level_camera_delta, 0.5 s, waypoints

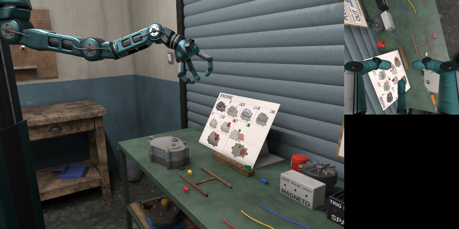R 100 123 1039, 42 90 -11, -81 43 40, 50, tips 0 -33 138, 29 17 138, -29 16 137. Base. Camera 520, -1 24 97, 100 5 0

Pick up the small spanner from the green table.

R502501502500500500501t500500500i500500499m500500500 B575510661
